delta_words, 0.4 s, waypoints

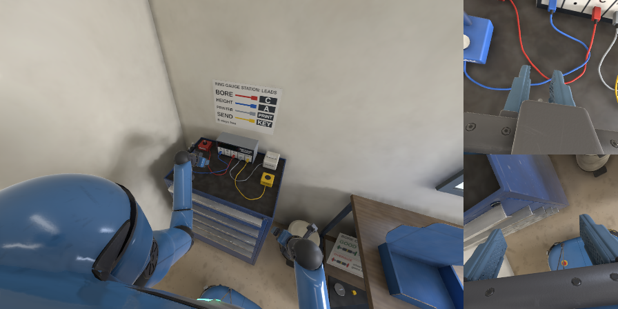R 219 699 230, 3 89 46, 77 27 -57, 94. L -159 646 631, 26 73 63, 92 0 -38, 28. Base. Camera 768, 0 68 73, 100 0 0

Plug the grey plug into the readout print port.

R right 0 L left 12 near 2 tipaway 0 B500500500
